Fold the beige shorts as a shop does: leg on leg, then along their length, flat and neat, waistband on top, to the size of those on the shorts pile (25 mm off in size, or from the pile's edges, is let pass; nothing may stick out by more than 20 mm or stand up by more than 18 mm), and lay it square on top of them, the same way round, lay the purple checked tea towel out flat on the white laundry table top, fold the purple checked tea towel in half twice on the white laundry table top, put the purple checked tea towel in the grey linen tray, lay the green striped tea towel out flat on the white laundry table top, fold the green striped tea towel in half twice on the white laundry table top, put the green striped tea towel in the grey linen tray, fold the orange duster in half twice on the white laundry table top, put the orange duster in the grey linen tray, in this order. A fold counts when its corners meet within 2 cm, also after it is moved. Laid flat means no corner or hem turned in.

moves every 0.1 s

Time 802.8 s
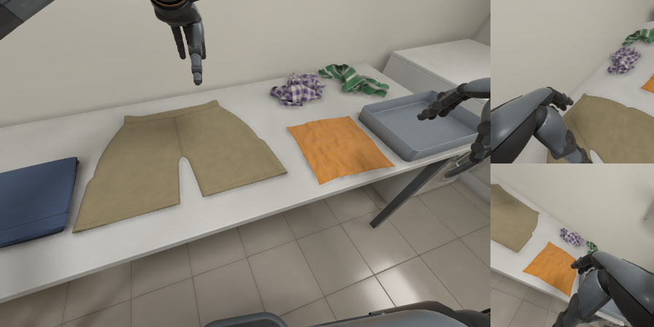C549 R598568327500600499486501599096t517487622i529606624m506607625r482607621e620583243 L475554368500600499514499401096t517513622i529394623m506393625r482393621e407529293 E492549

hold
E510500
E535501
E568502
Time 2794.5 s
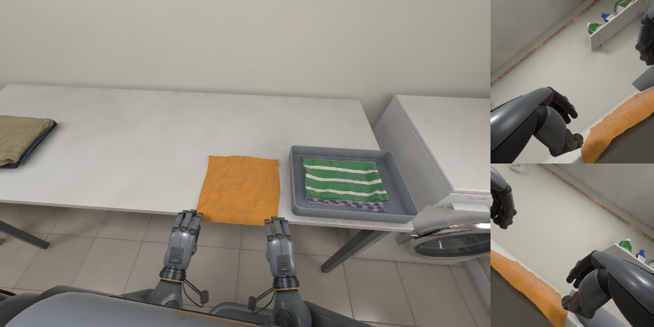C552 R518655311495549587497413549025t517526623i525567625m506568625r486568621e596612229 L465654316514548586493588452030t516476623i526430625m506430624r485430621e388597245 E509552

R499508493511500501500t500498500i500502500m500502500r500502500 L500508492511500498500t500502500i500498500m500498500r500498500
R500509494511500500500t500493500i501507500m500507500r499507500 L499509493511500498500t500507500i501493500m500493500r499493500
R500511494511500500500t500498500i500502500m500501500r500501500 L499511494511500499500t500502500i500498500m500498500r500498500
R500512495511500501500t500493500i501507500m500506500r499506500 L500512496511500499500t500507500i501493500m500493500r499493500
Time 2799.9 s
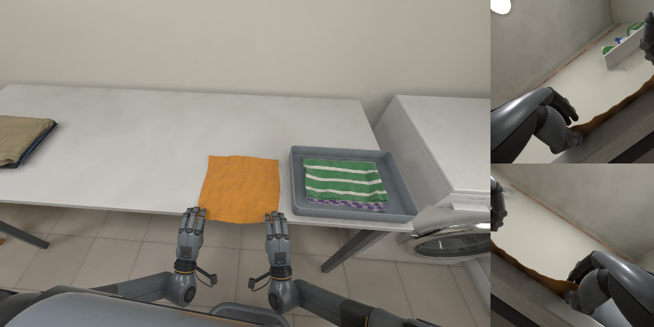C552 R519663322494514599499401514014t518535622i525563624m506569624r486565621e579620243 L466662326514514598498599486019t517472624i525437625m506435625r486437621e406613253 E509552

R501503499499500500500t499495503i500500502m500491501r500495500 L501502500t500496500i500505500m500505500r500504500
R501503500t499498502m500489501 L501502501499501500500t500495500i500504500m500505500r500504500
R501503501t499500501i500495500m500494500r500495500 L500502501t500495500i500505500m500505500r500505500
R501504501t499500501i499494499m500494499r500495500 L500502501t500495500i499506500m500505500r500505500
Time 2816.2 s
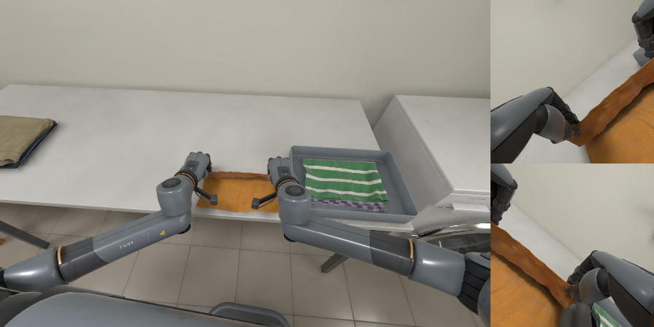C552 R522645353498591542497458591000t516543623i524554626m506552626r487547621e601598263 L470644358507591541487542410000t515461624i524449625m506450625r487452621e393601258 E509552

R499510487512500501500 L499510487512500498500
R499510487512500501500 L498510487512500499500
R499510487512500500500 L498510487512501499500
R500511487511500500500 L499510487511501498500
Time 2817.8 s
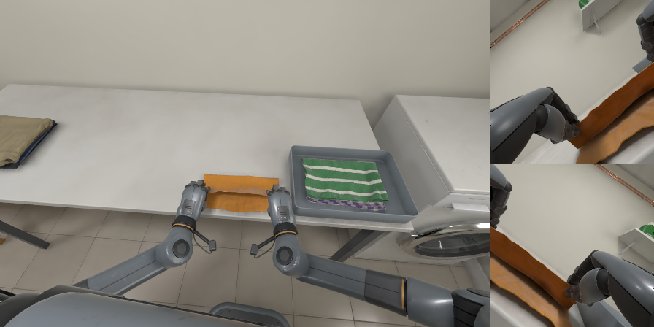C552 R521655340496565576498424565000t516543623i524553626m506552625r487547621e598607252 L468654344512565575490576436000t515461625i524450625m506450625r487452621e396605242 E509552

R500504495504500500500 L499504495504500500500
R500505494505500500500 L499504495505500500500
R500505494505500500500 L499504494505500499500
R500505495505500500500 L500505494505500499500
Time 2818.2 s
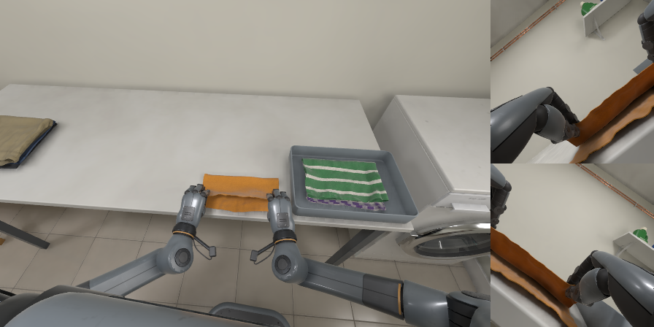C552 R521657337496560580498420560000t516543623i524553626m506552625r487547621e596608252 L468656342512559580491580441000t515461625i524450625m506450625r487452621e396606243 E509552

R500505495505500500500 L500505494505500500500
R500504495505501500500 L499504495505500500500
R500504494505500500500 L499504495505500499500
R500504494504500500500 L500504495504500499500
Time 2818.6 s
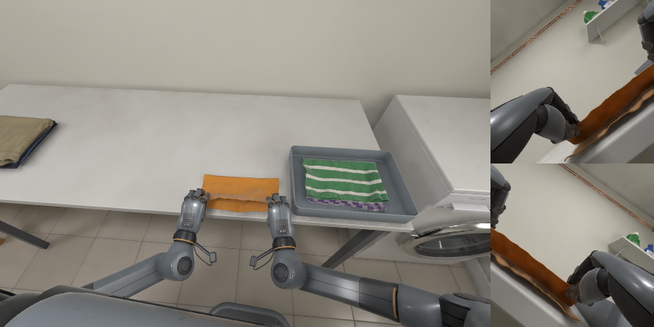C552 R521659335497553585498415553000t516543623i524553626m506552625r487547621e595610251 L468657340513553584492585448000t515461625i524450625m506450625r487452621e397607243 E509552

R500504496503500501500 L500504495503500499500
R500503497503500501500 L500503496503500500500
R500502498502500500500 L499502498502500500500
hold
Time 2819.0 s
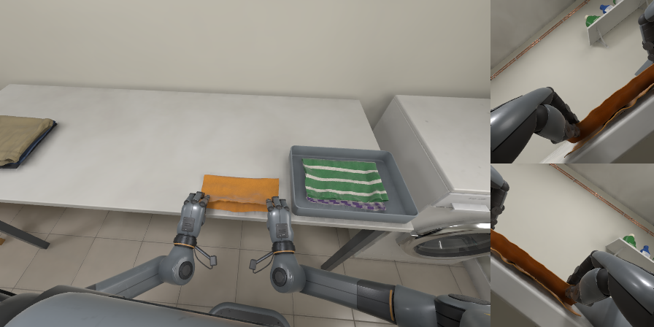C552 R521660334496550586499414550000t516543623i524553626m506552625r487547621e593611251 L468658338513550586492587451000t515461625i524450625m506450625r487452621e398608244 E509552

hold
R500499500 L500499500
R500498501t502513495i499489496m500495497r500502500 L500498501t503481494i499509497m500504498r500499500
R501498501t501501499i500500499m500503499r499507500 L500498501t502494497i500499499m500497499r499493500
R500498501t501498500m500502499 L500498501t501496499i500498500m500498500r500495500
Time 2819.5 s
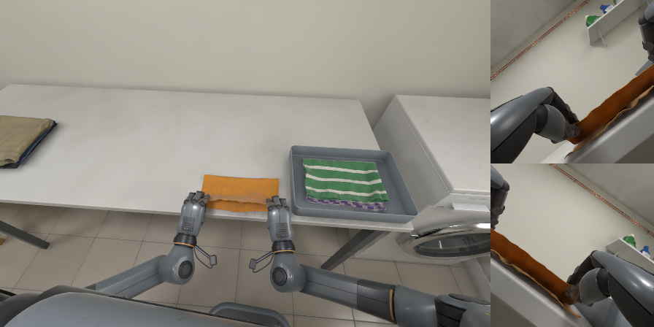C552 R521659334497550586498414550000t516542623i524553626m506552625r487549621e593611251 L468658339513550586492587451000t515461625i524449625m506450625r487451621e398607244 E509552

R500498501t501492500i501507499m500507499r499507500 L500498501t501503499i501493499m500492500r499493500
R500498501t501495500i500502499m500502500r500503500 L500498501t502501499i500497499m500496500r500497500
R500498501t500490500i501508499m500507500r499507500 L500498501t502507499i501491499m500491500r499493500
R500498501t500497500i500503500m500503500r500504500 L501498501t501503500i500497500m500498500r500497500
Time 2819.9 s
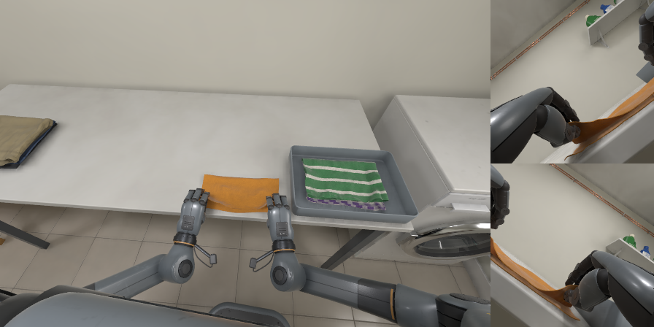C552 R521658335497550586498414550006t517535623i524558624m506558624r487556621e593610251 L468657339513550586492587451003t517463623i524443624m506443625r487444621e398607244 E509552

R500498501t500493500i501507500m500507500r499508500 L501498501t500507500i501494500m500494500r499492500
R500498501t500498500i500502500m500503500r500504500 L500498501t499504500m500497500r500496500
R500498501t500494500i501505500m500506500r499507500e501498504 L500498501t499507500i501493500m500493500r499492500
R500498501t500498500i500502500m500502500r500503500 L500498501t500503500i500498500m500497500r500497500
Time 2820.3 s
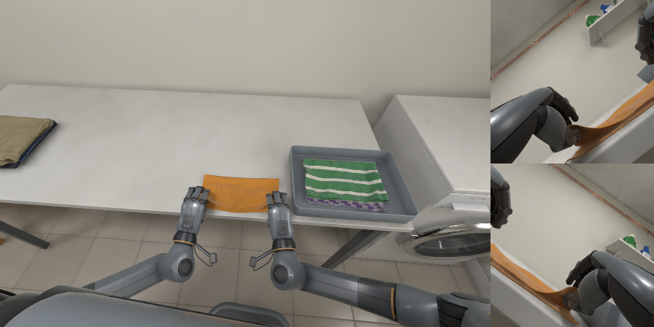C552 R521657335497550586498414550017t517530623i525563624m506563624r486563621e594610252 L468656340513550586492587451016t517469623i525437624m506437625r486437621e398607244 E509552

R500498502t500495500i500505500m500505500r499506500 L500498502t500506500i500495500m500494500r499494500
R500498502t500498500i500503500m500502500r500503500 Lt500503500i500498500m500497500r500497500
R500498501t500495500i500505500m500505500r500505500 L501498501t500506500i501495500m500495500r500495500
R500498501 L501498501
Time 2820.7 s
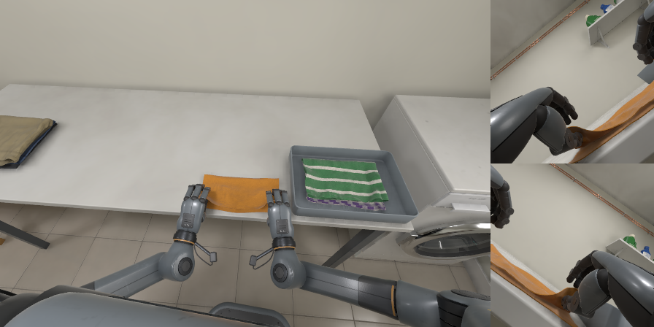C552 R521657336497550586498414550025t517526623i525568624m506568624r485569621e594609252 L468656340513550586492587451026t517474623i525432624m506432625r486432621e398607244 E509552

Lt500503500
hold
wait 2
R499500497 L499499497
R499500494 L499499495
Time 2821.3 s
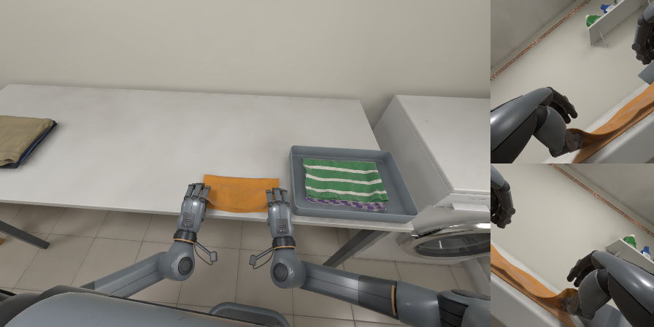C552 R521656336497550586498414550031t517523623i526570624m506571624r485571621e594609252 L468655340513550586492587451031t517477623i526430624m506430625r485429621e397607244 E509552

R499499492 L499500492
R499499490 L499500489
R499500489 L500500488
R500500488 L500499489
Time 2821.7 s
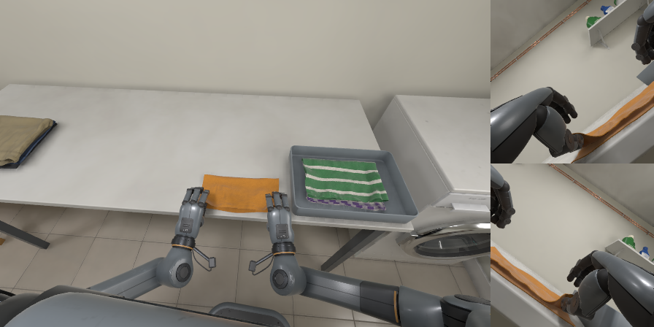C552 R520656332497550586498414550031t517523623i526570624m506571624r485571621e595610250 L468655336513550586492587450031t517477623i526430624m506430625r485429621e396606242 E509552

R499500488 L499499489
R499500489 L499500489
R499500489 L499500489
R499499489 L499499489
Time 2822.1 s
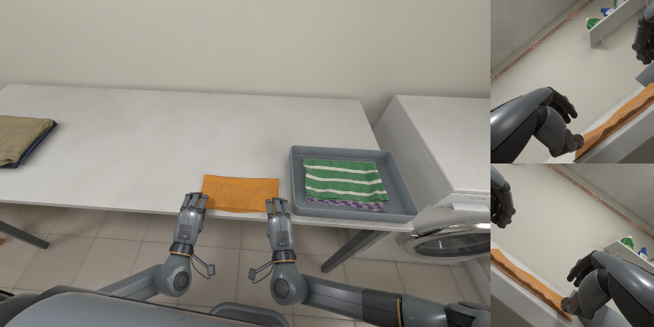C552 R520656326497550586499414550031t517523623i526570624m506571624r485571621e596610248 L467655331513550586492587451031t517477623i526430624m506430625r485429621e395604239 E509552

R499499490 L499500490
R499500492 L500500491
R500500494 L500500494
R500500496 L499500496
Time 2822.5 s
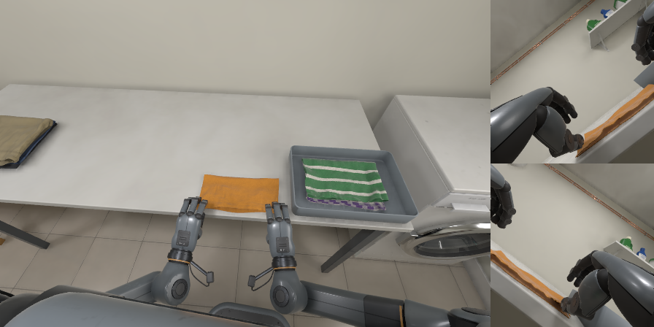C552 R519656323497550586499414550031t517523623i526570624m506571624r485571621e596610246 L467655327513550586492587451031t517477623i526430624m506430625r485429621e395604237 E509552

R500500498
L500500499
hold
hold
R499495500498498500500t500498500i500502500m500502500r500502500 L498498499t500501500i500499500m500499500r500499500
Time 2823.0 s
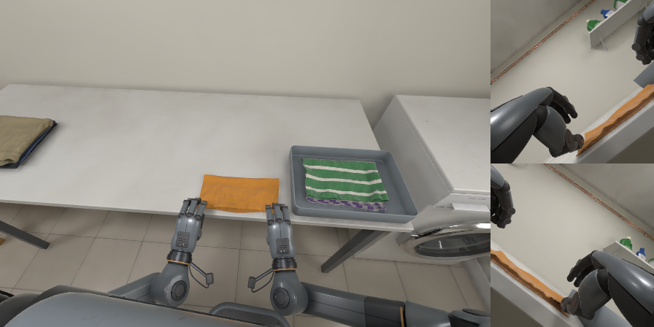C552 R519656322497550586499414550031t517523623i526570624m506571624r485571621e596610246 L467655327513550586492587451031t517477623i526430624m506430625r485429621e394603237 E509552

R499490501495496499500t500497500i500503500m500503500r500503500 L496497497t500502500i500497500m500498500r500498500
R499486502493494498500t500495500i500505500m500505500r500505500 L495495496499500500500r500498500
R498482503491492498500t500497500i500502500m500502500r500502500 L493494495t500503500i500497500m500497500r500497500
R497481505489490498500t500493500i501506500m500506500r499506500e521478508 L492494494499500500500
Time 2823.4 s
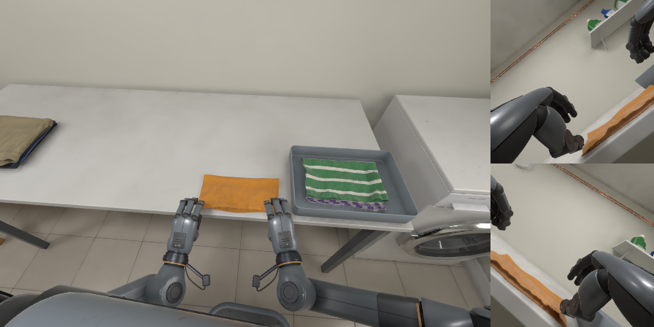C552 R519650323490559580492420559039t517519623i526575624m506575624r485575621e603605246 L464653325513551585492586450035t517479623i526427624m506427625r485427621e392601236 E509552

R496483505489490498500t500497500i500502500m500502500r500502500e519478510 L492495494t500503500i500498500m500497500r500497500
R496487505490491499500t500493500i501507500m500507500r499507500 L493495495499500500500
R495489505490491498500t500498500i500502500m500502500r500502500 L493496495t500503500i500498500m500498500r500498500
R495492506490490497500t500493500i501507500m500507500r499507500 L493496495499500500500
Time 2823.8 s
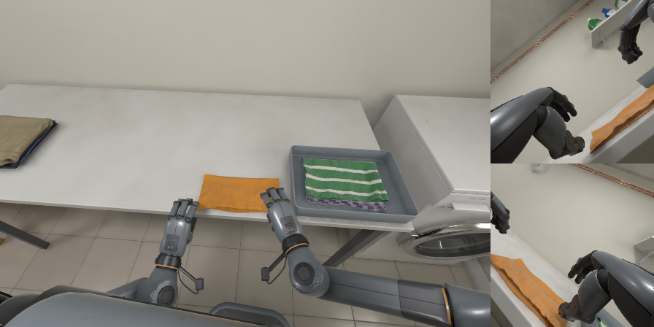C552 R516645325482572567480431569050t517514623i527580624m506580624r484580621e610596250 L461651322513552584492585448040t517482623i526425624m506425625r485424621e389597234 E509552

R495495507491488496500t500498500i500501500m500502500r500501500 L492497496499500500500t500502500i500498500m500498500r500498500
R494497509492488495500t500493500i501506500m500507500r499506500 L492497496499500500500
R492497510492488495500t500498500i500501500m500501500r500501500 L492497496499500500500t500502501i500498501m500498500r500498500
R491498511492487495500t500493500i501507500m500506500r499507500 L492497496
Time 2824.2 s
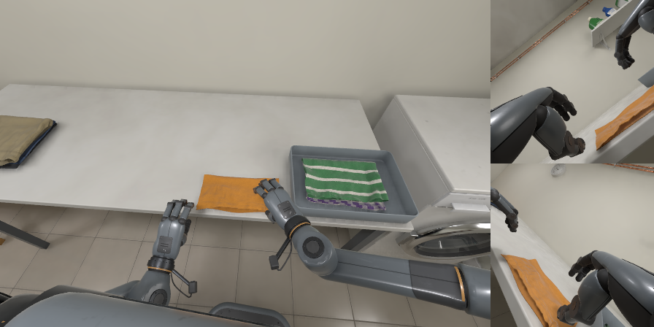C552 R513643328476582553463442573060t517509624i527584624m506585624r484585621e613589256 L458649320513554583492584447044t517484623i526423624m506423625r485423621e386593233 E509552

R491498511492487495500t500498500i500502500m500501500r500502500e501480523 L492497496t500502500i500498500m500498500r500498500
R491497512492487495500t500493500i501507500m500507500r499507500 L493498496499500500500
R490497512492487495500t500498500i500502500m500502500r500502500 L494498496t500501500i500498500m500498500r500498500
R490498512492487495500t500493500i501507500m500507500r499507500 L494498496499500501500t500501500
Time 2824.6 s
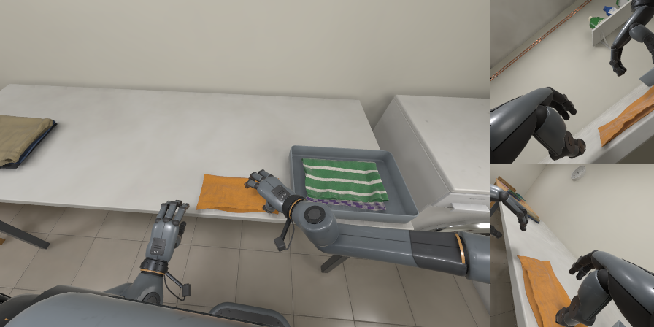C552 R510643332474588539446453570068t517504624i527589625m506589625r484590621e613580266 L455648319513555583492584446048t516485624i526421625m506421625r485421621e384589232 E509552

R490498513492487494500t500498500i500502500m500502500r500502500 L495499497t500502500i500498500m500498500r500498500
R490498512492488494500t500493500i501507500m500507500r499507500 L496499498499500500500
R490499512492488495500t500498500i500502500m500502500r500502500
R490500511494487494500t500493500i501507500m500508500r499507500 L499500500
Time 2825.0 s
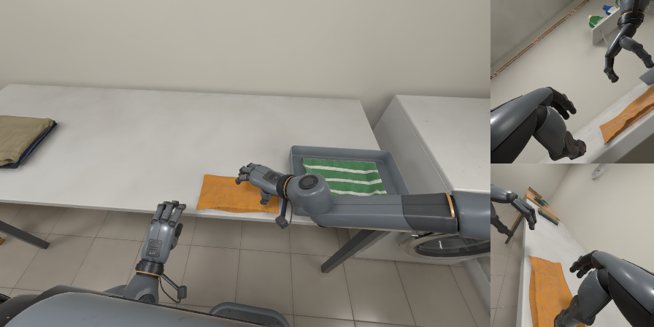C552 R505643337476595521428468561081t516498624i528596625m506595625r483596621e608568280 L453648318513556582491583445052t516487624i527419625m506419625r484419621e383587232 E509552

R491500510497486494500t500498500i500502500m500503500r500502500
R492502510497486494500t501493499i500504500m500508500r499507500
R492504510497486493500t501497500i500502500m500503500r500503500
R491505510497486493500t500494499i500505500m500505500r499506500
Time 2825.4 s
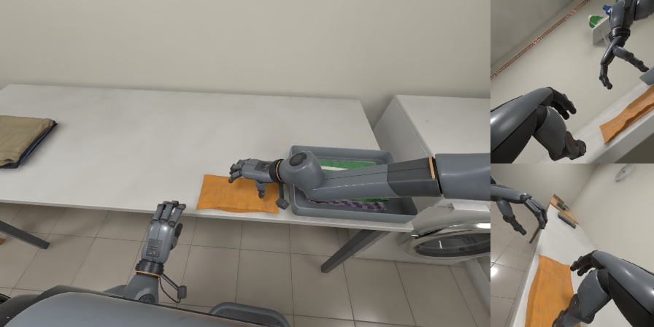C552 R501644342482598511413479545093t517492623i528600625m506602625r482602622e599557291 L452648318513556582491583445052t516487624i527419625m506419625r484419621e383587232 E509552

R491506509497485494500t500499500i500502500m500501500r500501500
R491507509497485494500t500497499i500504499m500504500r500504500
R491508509498486493500t500499500i500502500m500502500r500501500
R492507508498488494500t500497499i500503499m500503500r500503500
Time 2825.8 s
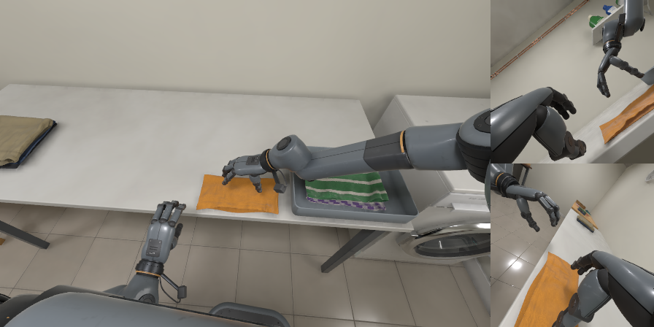C552 R497647345490599504404489525096t517489622i529605624m506605625r482605621e586551299 L452648318513556582491583445052t516487624i527419625m506419625r484419621e383587232 E509552

R494506507498489495500
R496505505498492496500
R497504503499495497500
R499502502500497499500
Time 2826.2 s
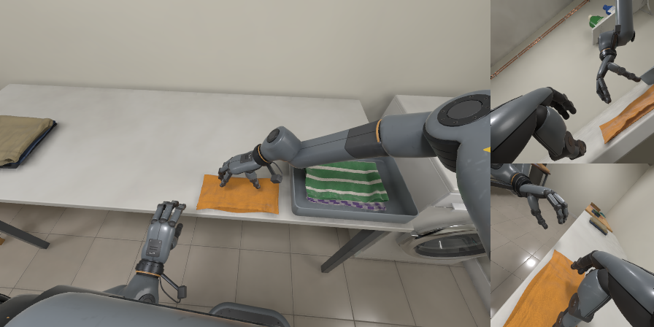C552 R496650348496600500401496513096t517487622i529604624m506607625r482607621e577550303 L453648318513556582492583445052t516487624i527419625m506419625r484419621e383587232 E509552

R500500500500499500500
hold
hold
R500503500
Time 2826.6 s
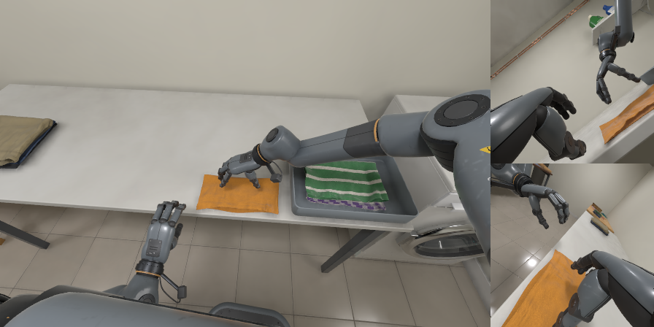C552 R495650348496600500401496512096t517487622i529604624m506607625r482607621e577551303 L452648318513556582491583445052t516487624i527419625m506419625r484419621e383587232 E509552

R499506500500499500500
R499509500
R499510500500499499500
R499512500500498499500
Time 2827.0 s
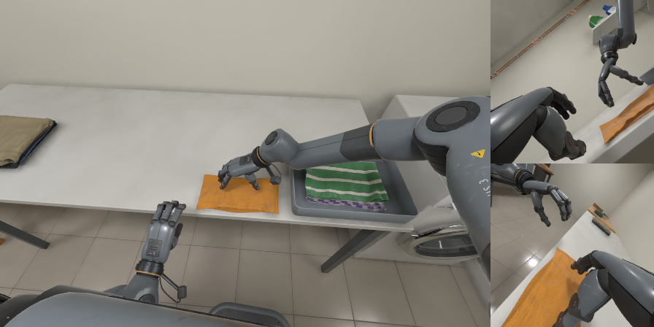C552 R495654348497600500401497510096t517487622i529604624m506607625r482607621e575553303 L452648318513556582491583445052t516487624i527419625m506419625r484419621e383587232 E509552

R500512500
R500512499500499500500
R499511499500499499500
R500511500501498499500
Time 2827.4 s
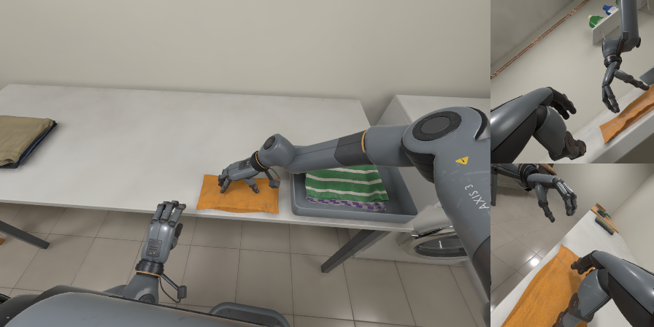C552 R495659348498600500400498508096t517487622i529604624m506607625r482607621e573558303 L452648318513556582491583445052t516487624i527419625m506419625r484419621e383587232 E509552

R500509500
R500507500
R500504500
R500502500
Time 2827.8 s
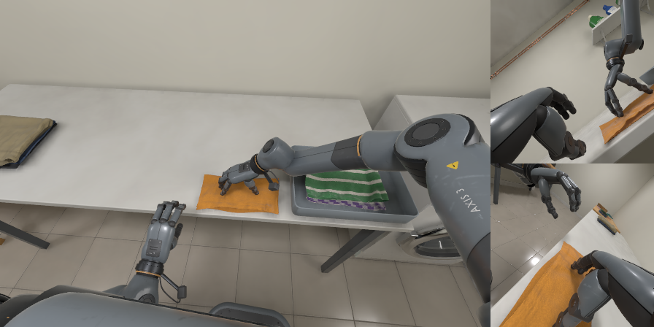C552 R495662348498600501400498507096t517487622i529604624m506607625r482607621e572560303 L452648318513556582491583445052t516487624i527419625m506419625r484419621e383587232 E509552

hold
hold
hold
R500501500
R500502500
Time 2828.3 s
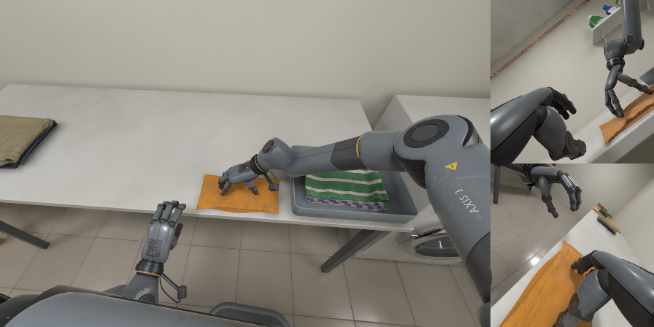C552 R495663348498600501400498507096t517487622i529604624m506607625r482607621e572561303 L452648318513556582491583445052t516487624i527419625m506419625r484419621e383587232 E509552

R500503500
R500503500
R500503500
R500503500
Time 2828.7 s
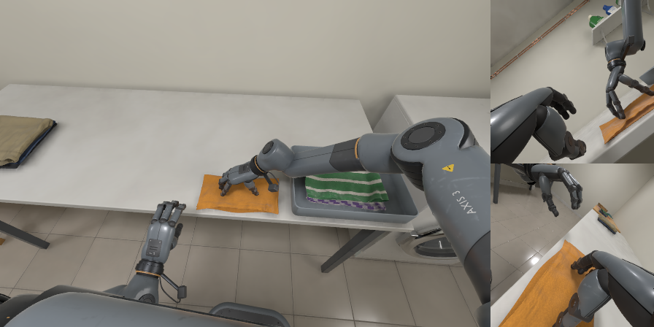C552 R495664348498600501400498507096t517487622i529604624m506607625r482607621e572562303 L452648318513556582491583445052t516487624i527419625m506419625r484419621e383587232 E509552

R500503499
R500503499
hold
hold
Rm500501500
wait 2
R500503500t501501501
R501503502499502500500
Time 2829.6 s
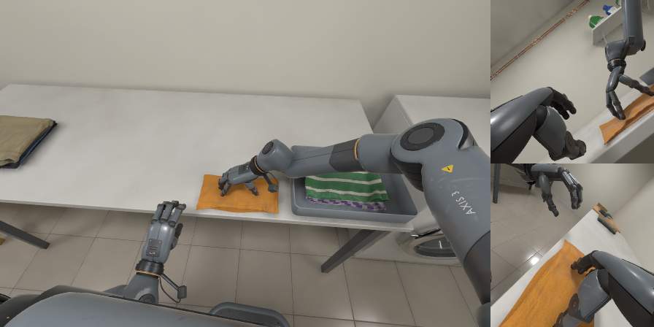C552 R495664348498600501400498507096t517486622i529604624m506607624r482607621e572562303 L452648318513556582491583445052t516487624i527419625m506419625r484419621e383587232 E509552

R501503503499505500500
R501503504500508500500t500502501
R501503504500510500500
R501503504500511500500m500499500
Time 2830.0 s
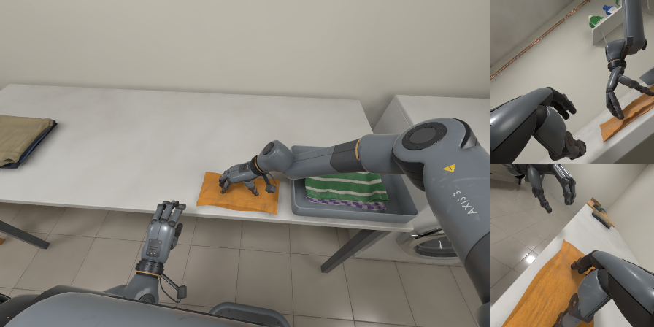C552 R495664350498600501402498518096t517486622i529604624m506608624r482607621e572562303 L452648318513556582491583445052t516487624i527419625m506419625r484419621e383587232 E509552

R501502504499511500500
R501502503499512500500t501503501
R501503504500512500500
R502503504500512500500
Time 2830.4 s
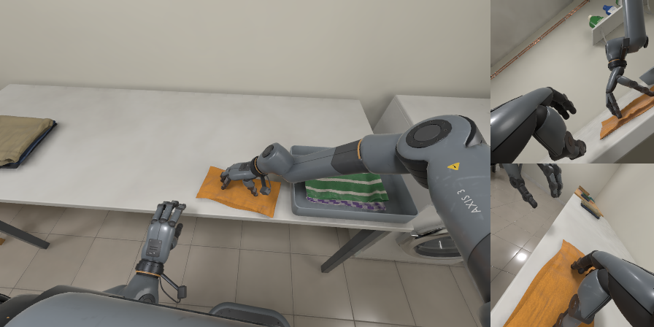C552 R495664352498600501406498534096t516487622i529604624m506608624r482607621e573561303 L452648318513556582491583445052t516487624i527419625m506419625r484419621e383587232 E509552

R501503503500512500500m500499501
R500503503500512500500m500498501
R500502504500511500500
R501503504500510500500
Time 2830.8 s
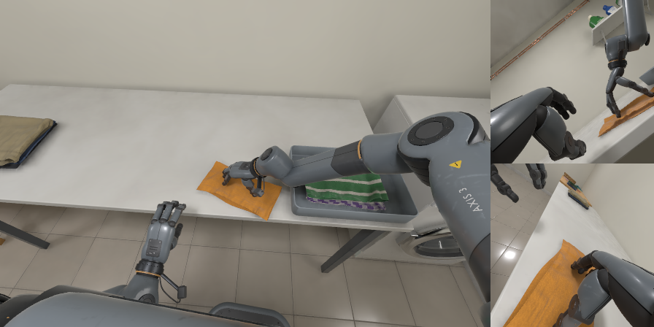C552 R495664353498600502413498550096t517487622i529604624m506607625r482607621e573559303 L452648318513556582491583445052t516487624i527419625m506419625r484419621e383587232 E509552

R501503503500508500500
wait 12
Rt502503501
hold
hold
Rt501503501
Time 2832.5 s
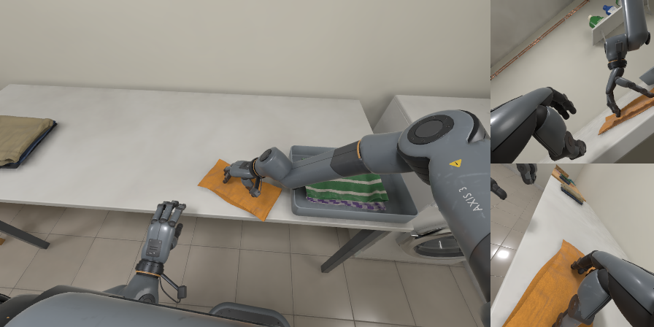C552 R495664354499600502417498555096t517488622i529604624m506607625r482607621e573559303 L452648318513556582491583445052t516487624i527419625m506419625r484419621e383587232 E509552

Rt501504501
hold
hold
Rm500498500
hold
hold
Rt500504500m500499500
hold
Rt500503500
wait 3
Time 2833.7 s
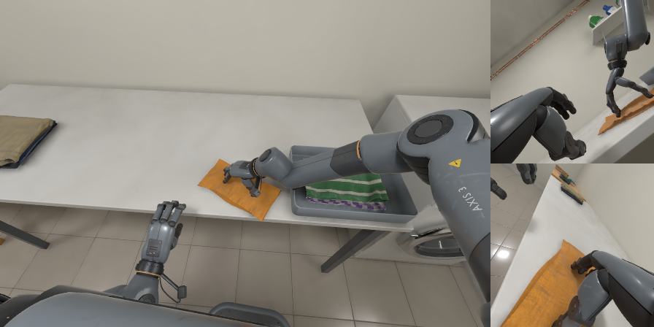C552 R495664354499600502417498555096t517490622i529604624m506607624r482607621e573559303 L452648318513556582491583445052t516487624i527419625m506419625r484419621e383587232 E509552

R501503500499502500500
R501503500499504500500
R501503500500507500500m500499501
R501503500500509500500
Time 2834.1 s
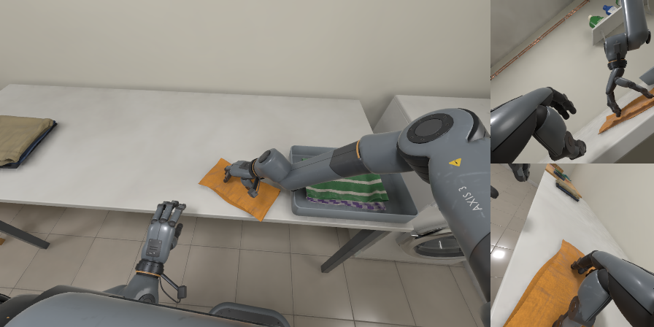C552 R495664354499600502421498562096t517491622i529604624m506607624r482607621e573558304 L452648318513556582491583445052t516487624i527419625m506419625r484419621e383587232 E509552

R501503499500510500500
R501503499500511500500
R501503499499513500500
R501504500499513500500t502501500
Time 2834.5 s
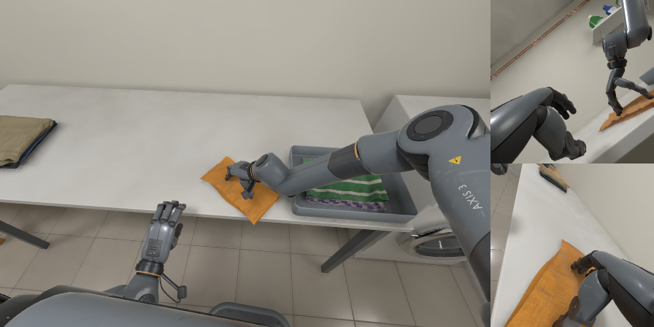C552 R495664354499600502433498574096t517491622i529604624m506608625r482607621e572557304 L452648318513556582491583445052t516487624i527419625m506419625r484419621e383587232 E509552

R501504500500513500500
R501503499500513500500
R500503499499513500500 L501500501
R500503500499513500500
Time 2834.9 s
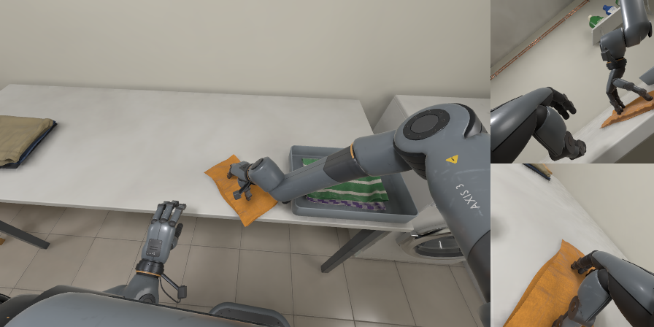C552 R495664354499600502448498585096t518491622i529604624m506608625r482607621e571557304 L453648318513556582491583445052t516487624i527419625m506419625r484419621e383587232 E509552

R500503499500513500500
R501503499500513500500m500498501
R501503499499513500500
R500503499499513500500
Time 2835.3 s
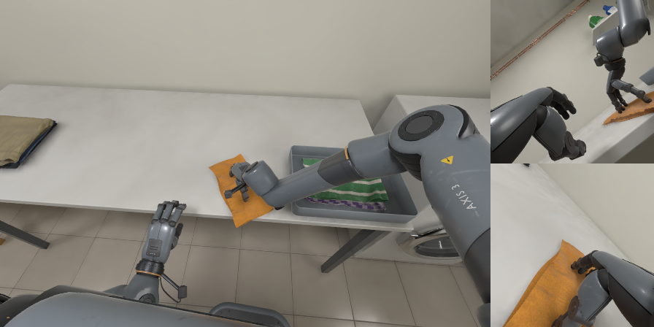C552 R495664354499600502465498594096t518491622i529604624m506608625r482607621e569557305 L453648318513556582491583445052t516487624i527419625m506419625r484419621e383587232 E509552

R500503499500513500500 L499500500
R500504499500513500500
R501504500499513500500m500498500
R501503499499513499500m500498500
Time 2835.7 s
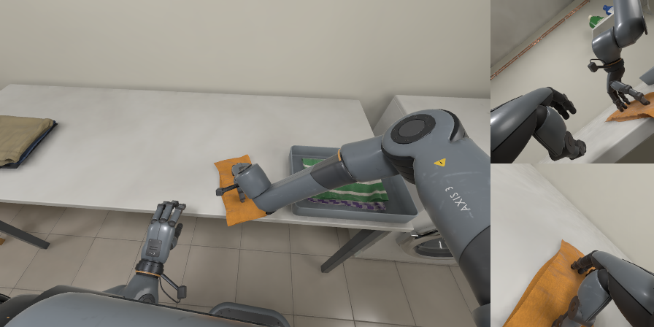C552 R495664355500600502483498599096t518491622i529604624m506607625r482607621e567559305 L452648318513556582491583445052t516487624i527419625m506419625r484419621e383587232 E509552

R501503499499514500500
R500503499499513500500
R501503500500512500500m500498500
R501503500500510500500
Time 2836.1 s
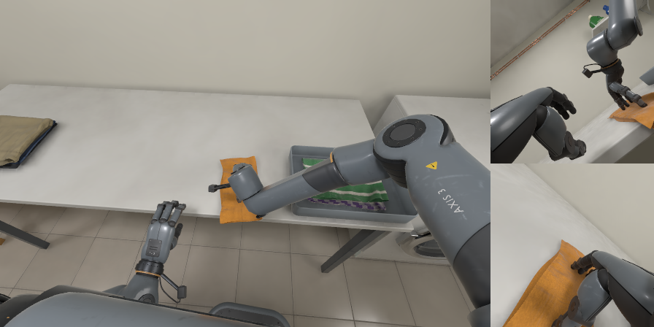C552 R495664355500600503502497600096t518491622i529604624m506606624r482607621e565562305 L452648318513556582492583445052t516487624i527419625m506419625r484419621e383587232 E509552

R501503499499509500500
R500503499499507500500
R500503500500504500500
R501503500500502500500
